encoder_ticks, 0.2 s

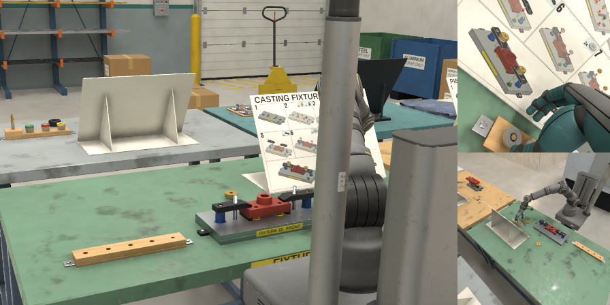R joints 18 40 -29 84 59 38 -65, 532 -299 59, 0 0 -100, 98 -20 -1, 42, tips 13 12 105, 20 66 105, 6 67 106. Torso joints 523. Base. Camera -764 694 578, 86 -43 -28, -44 -90 2
2250,2502,1716,3000,2717,2484,1308,42,13,12,105,20,66,105,6,67,106,523,0,0,2048

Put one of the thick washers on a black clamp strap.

2258,2531,1723,3007,2762,2465,1263,43,13,11,104,20,67,105,6,68,106,523,0,0,2048
